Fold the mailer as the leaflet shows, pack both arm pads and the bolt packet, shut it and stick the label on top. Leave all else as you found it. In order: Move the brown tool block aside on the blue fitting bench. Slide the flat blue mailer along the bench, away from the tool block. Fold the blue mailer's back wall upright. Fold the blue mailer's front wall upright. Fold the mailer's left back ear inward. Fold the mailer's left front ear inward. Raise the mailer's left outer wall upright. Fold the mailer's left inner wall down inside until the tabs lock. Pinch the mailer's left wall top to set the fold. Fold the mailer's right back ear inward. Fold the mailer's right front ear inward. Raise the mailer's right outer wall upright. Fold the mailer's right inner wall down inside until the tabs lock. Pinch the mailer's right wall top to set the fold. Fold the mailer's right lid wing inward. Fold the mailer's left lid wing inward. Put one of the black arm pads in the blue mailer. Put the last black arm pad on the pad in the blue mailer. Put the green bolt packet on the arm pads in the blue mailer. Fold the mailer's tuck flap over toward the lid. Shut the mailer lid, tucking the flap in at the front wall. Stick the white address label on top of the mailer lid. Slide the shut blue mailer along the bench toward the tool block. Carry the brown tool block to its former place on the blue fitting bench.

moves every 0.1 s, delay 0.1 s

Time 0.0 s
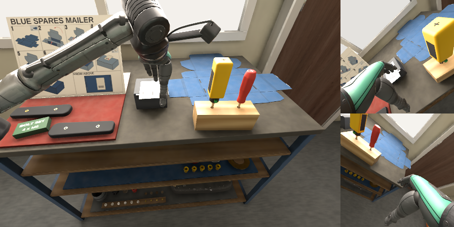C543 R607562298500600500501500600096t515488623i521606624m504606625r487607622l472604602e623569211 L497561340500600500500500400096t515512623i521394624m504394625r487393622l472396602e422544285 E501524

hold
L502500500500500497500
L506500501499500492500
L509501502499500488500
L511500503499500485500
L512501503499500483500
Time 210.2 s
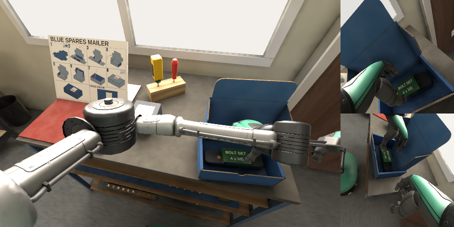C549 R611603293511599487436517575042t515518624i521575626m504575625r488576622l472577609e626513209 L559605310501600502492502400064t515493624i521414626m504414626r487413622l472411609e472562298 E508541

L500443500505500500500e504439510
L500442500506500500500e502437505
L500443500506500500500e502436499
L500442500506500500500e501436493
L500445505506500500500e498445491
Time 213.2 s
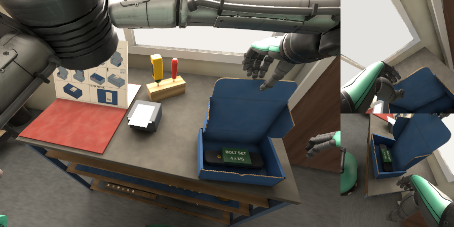C549 R611602293511599487436517575083t515498624i521596626m504596625r487596622l473594607e626513209 L561561331501599517492517402026t515477625i521435626m504437626r487434622l472427609e472516300 E508541

L500504500t500495500i500506500m500506500r500506500l500505500
L500504500499500500500t500495500i500507500m500506500r500506499l500505500
L499504500499500500500t500495500i500507500m500506500r500506499l500506500
L499504500499500500500t500495500i500507500m500506500r500506500l500506500
L500504500499500500500t500494500i500505499m500504499r500505500l500506500
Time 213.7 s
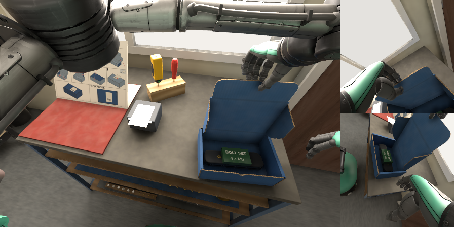C549 R611602293511599487436517575083t515498624i521596626m504596625r487596622l473594607e626513209 L561563331501599515492515402009t515469625i521444626m504445626r487444621l472435610e472517300 E508541

L500504500499500500500t500494500r500504500l500506500
L500503500499500500500t500494499l500506500
R502500503500500501500 L500504500t501493498i499504499m500503499r500505500l500509500
R503500506501499503500 L500504500499500500500t502482493i499511496m501506497r501503499l501509500
R505501509501499504500 L500505500t503472486i498517492m501510495r501506497
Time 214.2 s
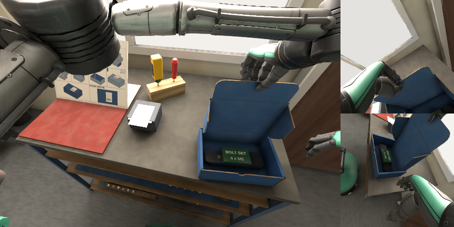C549 R612602293511599487436517575083t515498624i521596626m504596625r487596622l473594607e626513209 L561565332501599514491514401000t515464625i521449625m504449626r487448622l472445610e472519301 E508541

R506501511501499504500 L500506499t504469485i498517492r502507497l501503499
R507501513501499505500 L499507493504500500500r501505498l501503499e498507502
R508501514501498506500 L499507487510500499500e501509502
R508501514501498506500 L499508484514499499500l501503499e502508501
R508502514501499505500 L499509485516499498500e503510501
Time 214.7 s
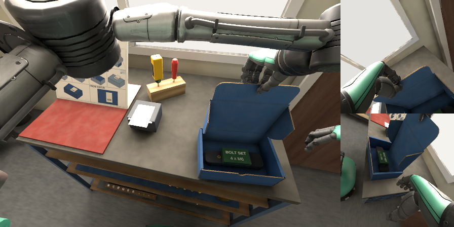C549 R614603299502599489433510574083t515498624i521596626m504596625r487596622l473594607e629523212 L560565329502598520491520402000t515463624i522451625m504451625r488450622l472449610e472520302 E508541

R508502515501499505500 L499510490517500498500e504513501
R508502515501498506500 L500512495518500499500e508517500
R507503515501498506500 L501514499518499499500e508519500
R506505516501499506500 L501516502518499498500e507520500
R505506517501499505500 L501518504518499498500e508522499
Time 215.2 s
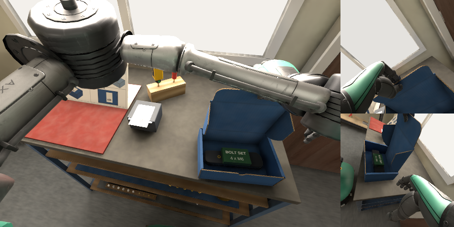C548 R618604307492599491430501572083t515498624i521596626m504596625r487596622l473594607e631537216 L560566325505587549491549413000t515463624i522451625m504450625r488450622l471449610e474526302 E508541

R505506517501498505500 L501519505518499498500e509524498
R503507516501498506500 L501519505518499498500e508525498
R501507515501499506500 L501518504518499498500e508525497
R500508514501499505500 L501518504518500498500e508525496
R499508513501498504500 L501517504518500499500e507525495
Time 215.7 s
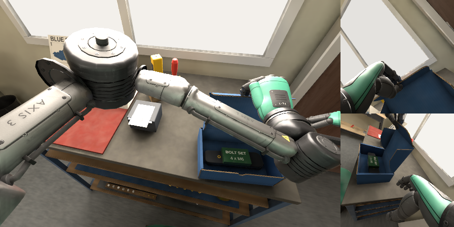C549 R619607314482598493429492570083t515498624i521596626m504596625r487596622l473594607e629551223 L560572327507567574494574433000t515463624i522451625m504450625r488450622l472452609e477536301 E508541

R499509512501498504500 L501518504518500499500e507526494
R499509512501499504500 L501518505518500498500e507526493
R499509511501499504500 L501518505518500498500e506527492
R499508510501499503500 L501518505517500498500e506528491
R499506507500499503500 L501516504514500499500e504526492
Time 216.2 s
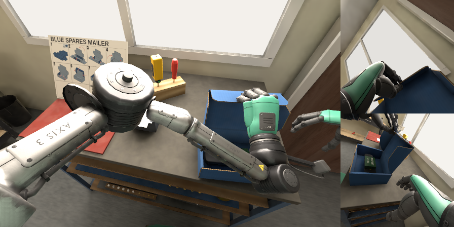C549 R618611320474596494428485568083t515498624i521596626m504596625r487596622l473594607e625560231 L560578330508540591497592461000t516463624i522451625m504450625r488451622l473452609e481549298 E508541

R498504506 L501513503511500499500e501522493
R499502503500500501500 Le500514495
hold
R501500500 L500503500500501500500
hold
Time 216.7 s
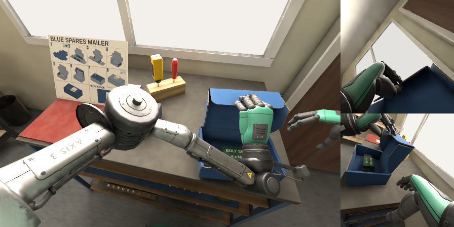C549 R618613322471596494428483567083t515498624i521596626m504596625r487596622l473594607e624563234 L561582331508524597498597476000t516463624i522451625m504450625r488451622l473452609e482557295 E508541

L500503500499500500500
Lr500503499
hold
hold
R501500501
hold
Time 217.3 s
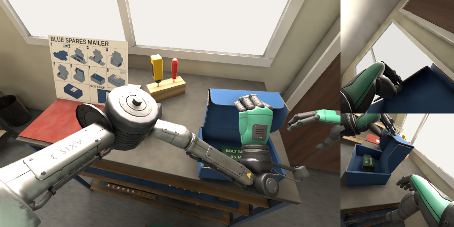C549 R618613322471596494428483567083t515498624i521596626m504596625r487596622l473594607e624563234 L560582331509523597498597477000t516463624i522451625m504450625r487451622l473452609e482557295 E508541

hold
hold
L498499496495501500500t501483494i498508497m500504498r501502499e492502504
L495494492490502500500t500499500i500501500m500501500r500501500e483504507
L494490489485502501500t500501500i500499500m500499500r500499500l500499500e478508508
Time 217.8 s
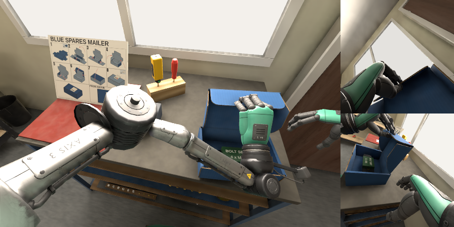C549 R618613322471596494428483567083t515498624i521596626m504596625r487596622l473594607e623563235 L560581330510527596498596473000t516464624i522450626m504450625r487451622l473452609e480557296 E508541

L495486488482502501500t500501500i501496501m500498500r500498500l500498500e478512505
L497483487480503500500t500501499i500497500m500497500r500497500l500497500e482509504
L497480486480503500500t500501499i500498499m500497500r500497500l500496500e488500505
L497479485481502500500t499507499i500491498m500490500r500488500l499488501e494495504
L498476486481502500500t499512500i501478497m500489499r500483501l499481501
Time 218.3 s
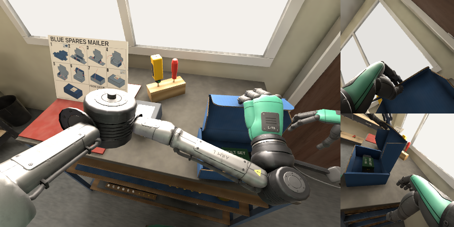C549 R618613322471596494428483567083t515498624i521596626m504596625r487596622l473594607e624562234 L558574322513556582495583444005t516467624i522449625m504446625r487447622l473448609e471560299 E508541

L499472491481502500500t499515501i499476500m500486500r500481500l499480500
L499470498480502500500t500517500i499479501m500485500r500482499l500481500e499488505
L500471510481502500500t500517500i499484501m500483501r501488500l499481500e498476508
R499500501 L502473521481502500500t500511500i500490501m500484501r500488500l501486500e495469510
R493502506501498500500 L502480531482501500500t500504500m500489500r500492500l501493499e492469509
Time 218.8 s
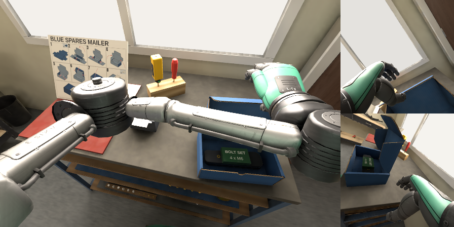C549 R618613322471596494428483567083t515498624i521596626m504596625r487596622l473594607e623563234 L558561321516580557493559420055t515490624i521418625m504423625r488421622l471416610e470555301 E508541

R486506511502495500500 L502488537482501499500l501498499e490474508
R479508516503492501500 L502497539484501499500e492485505
R475510518503489501500 L502504539485501498500l500500499e495497502
R472510518504488501500 L503512535486501498500l500500499e498504500
R472510515504488500500 L502519530487501498500l500500499
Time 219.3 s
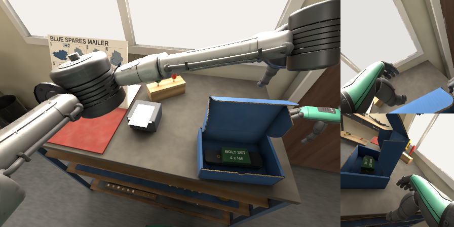C549 R609616329471595494420479557083t515498624i521596626m504596625r487596622l473594607e620567242 L560558339518593531492532406062t515492624i521415626m504414625r487414622l474417611e466544304 E508541

R473510511504488500500 L501523521489501498500l499495498
R474508509504488501500 L500523512491500498500
R473509508504488501500 L499520499492500498500
R473509509504488501500 L499514490493500498500
R472509508503488501500 L498507484493500499500
